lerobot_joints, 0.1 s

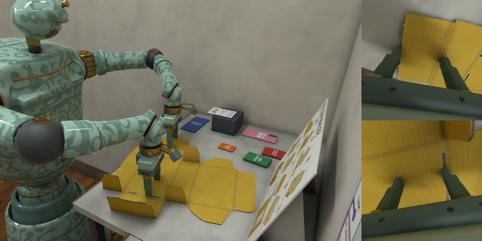R joints 105 18 -104 89 117 -91 94, 537 -57 795, 0 0 -100, 6 -100 0, 70. L joints 105 49 -103 107 114 -90 89, 507 220 800, 0 -5 -100, 6 -100 5, 72. Torso joints 200. Base. Camera 813 -659 1335, -27 86 -43, 95 30 1
{"right_j1.pos": 105.2, "right_j2.pos": 18.1, "right_j3.pos": -104.0, "right_j4.pos": 88.8, "right_j5.pos": 117.4, "right_j6.pos": -90.8, "right_j7.pos": 94.0, "right_grip.pos": 63, "left_j1.pos": 104.9, "left_j2.pos": 48.5, "left_j3.pos": -102.8, "left_j4.pos": 107.4, "left_j5.pos": 114.3, "left_j6.pos": -89.9, "left_j7.pos": 88.6, "left_grip.pos": 65, "t1.pos": 199.8, "forward.pos": 0.0, "left.pos": 0.0, "turn_left.pos": 0.0}

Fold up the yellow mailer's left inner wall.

{"right_j1.pos": 103.8, "right_j2.pos": 17.8, "right_j3.pos": -104.3, "right_j4.pos": 88.0, "right_j5.pos": 116.2, "right_j6.pos": -89.9, "right_j7.pos": 93.2, "right_grip.pos": 64, "left_j1.pos": 106.3, "left_j2.pos": 48.1, "left_j3.pos": -102.2, "left_j4.pos": 107.6, "left_j5.pos": 116.5, "left_j6.pos": -90.6, "left_j7.pos": 89.0, "left_grip.pos": 64, "t1.pos": 198.9, "forward.pos": 0.0, "left.pos": -0.1, "turn_left.pos": 0.0}
